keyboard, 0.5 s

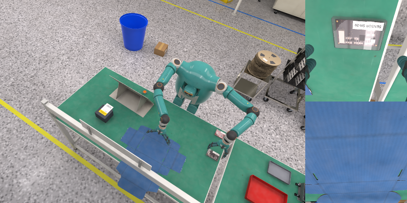R 186 1402 621, -13 95 -27, 89 -1 -45, 126, tips 0 -102 126, 12 103 128, -12 101 129. L 668 1371 517, -13 98 -16, 85 3 -52, 122, tips 0 71 145, 12 -69 147, -12 -69 147. Base. Camera 1464, 8 81 58, 99 -10 0

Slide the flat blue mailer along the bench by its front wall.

R> d1 f53 s1 L> x1
